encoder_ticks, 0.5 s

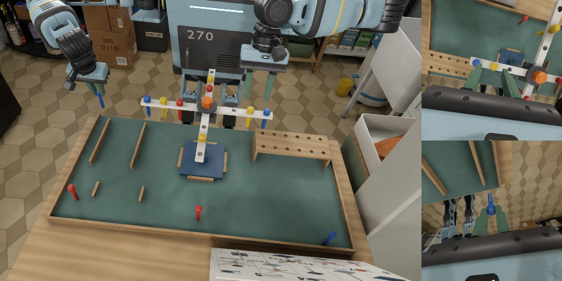R joints 122 76 -109 123 -79 93 46, 328 -368 990, -25 1 -97, 0 -100 0, 17. L joints 132 36 -93 111 -83 89 -105, 465 133 1153, 27 0 -96, 0 -100 0, 40. Torso joints 470. Base. Camera 1061 30 1630, -66 -1 -75, -8 99 7
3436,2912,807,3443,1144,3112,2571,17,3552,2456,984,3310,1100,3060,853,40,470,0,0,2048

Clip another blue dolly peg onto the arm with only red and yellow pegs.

3509,2736,889,3489,1313,3130,2794,9,3478,2542,933,3245,961,2987,768,42,472,0,0,2048
